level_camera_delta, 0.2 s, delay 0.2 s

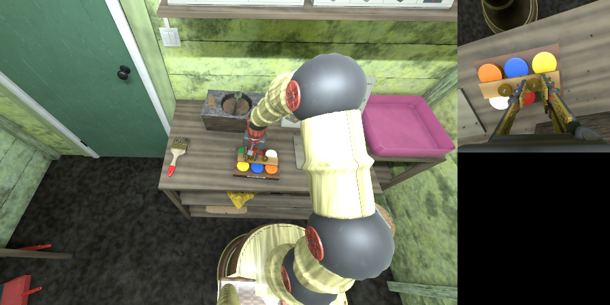R 110 838 464, 0 100 -1, -97 0 25, 30. Base. Head 2 60. Camera 1718, 0 86 50, 100 0 0

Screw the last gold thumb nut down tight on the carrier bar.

R500499503500603500490
